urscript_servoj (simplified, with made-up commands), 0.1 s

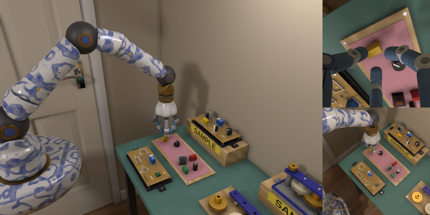R joints -22 44 -6 85 5 52 53, 568 164 58, 0 0 -100, 78 -62 0, 27, tips 0 -21 146, 18 11 146, -18 11 146. Torso joints 521. Base. Camera 412 -693 658, 14 86 -49, 99 -17 -2
servoj([-0.3805, 0.7599, -0.1010, 1.4813, 0.0833, 0.9091, 0.9302])
rq_move(207)
set_thumb([0.000, -0.021, 0.146])
set_index([0.018, 0.011, 0.146])
set_middle([-0.018, 0.011, 0.146])
set_torso([0.521])
set_base([0.000, 0.000, 0.0000])

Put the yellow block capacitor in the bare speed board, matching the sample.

servoj([-0.3799, 0.7869, -0.0997, 1.4875, 0.0868, 0.8760, 0.9312])
set_thumb([0.000, -0.022, 0.146])
set_middle([-0.019, 0.011, 0.146])
